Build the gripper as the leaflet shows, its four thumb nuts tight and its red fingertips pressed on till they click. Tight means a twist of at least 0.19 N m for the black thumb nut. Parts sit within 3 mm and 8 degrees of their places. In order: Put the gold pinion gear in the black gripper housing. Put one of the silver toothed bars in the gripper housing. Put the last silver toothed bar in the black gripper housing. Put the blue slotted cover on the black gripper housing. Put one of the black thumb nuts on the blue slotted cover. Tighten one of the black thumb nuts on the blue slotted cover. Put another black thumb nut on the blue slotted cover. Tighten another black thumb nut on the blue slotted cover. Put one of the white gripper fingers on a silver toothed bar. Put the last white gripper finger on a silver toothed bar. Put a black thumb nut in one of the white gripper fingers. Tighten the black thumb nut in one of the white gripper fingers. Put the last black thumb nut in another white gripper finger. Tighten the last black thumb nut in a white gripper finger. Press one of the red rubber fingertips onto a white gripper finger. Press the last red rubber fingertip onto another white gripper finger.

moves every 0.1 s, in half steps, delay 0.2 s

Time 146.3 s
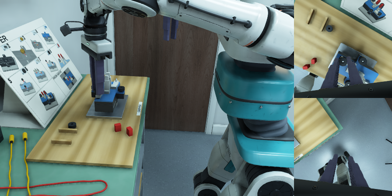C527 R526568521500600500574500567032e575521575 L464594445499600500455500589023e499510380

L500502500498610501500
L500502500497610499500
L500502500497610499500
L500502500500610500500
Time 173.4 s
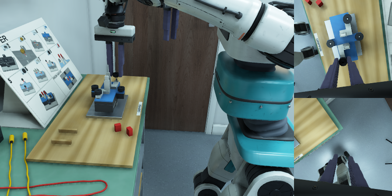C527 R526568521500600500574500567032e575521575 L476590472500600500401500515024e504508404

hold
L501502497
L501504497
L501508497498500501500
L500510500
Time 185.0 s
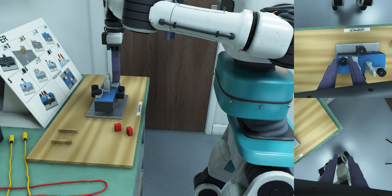C527 R526568521500600500574500567032e575520575 L476594473500600500514500401031e500523401

L500500500500390500500
L500500500501392502500
L500500500501392502500e502488499
L500500500502390499500
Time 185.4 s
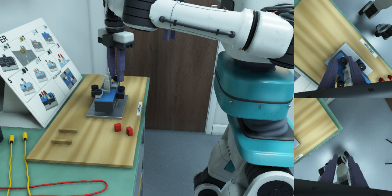C527 R526568521500600500574500567032e575520575 L476594473500600499584500446031e500522402

L500498500502390499500
L500500500500390500500
L500500500500390500500
L501500502501392502500
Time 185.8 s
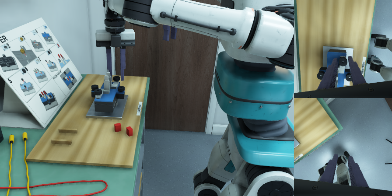C527 R526568521500600500574500567032e575521575 L476594473500600500596500527031e500520402

L500500500501392502500e504480502
L500500500500390500500
L500500500500390500500
L500500500500390500500
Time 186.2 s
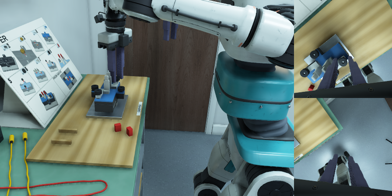C527 R526568521500600500574500567032e575521575 L476594473500600500544500590031e501517402

L500500500500390500500
L500500500500392500500
L500500500500392500500
L500500500500390500500
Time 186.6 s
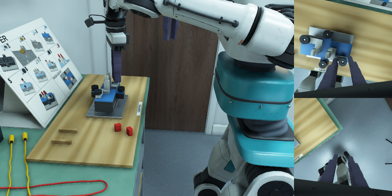C527 R526568521500600500574500567032e575521575 L476594473500600500462500592031e502514403

L500500500500390500500
L500498500501398502469
L500498500500438500500
L500500500500480500500
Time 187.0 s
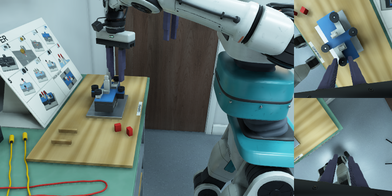C527 R526568521500600500574500567032e575521575 L476594473500600500406500534031e503512404

hold
L499500498500500500500
hold
L500500500
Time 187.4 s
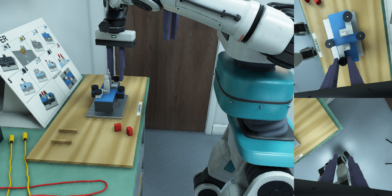C527 R526568521500600500574500567032e575521575 L476594473500600500401500516024e503510405

hold
hold
L500500500500548500500
L500500500500594500500
L500500500500608500500
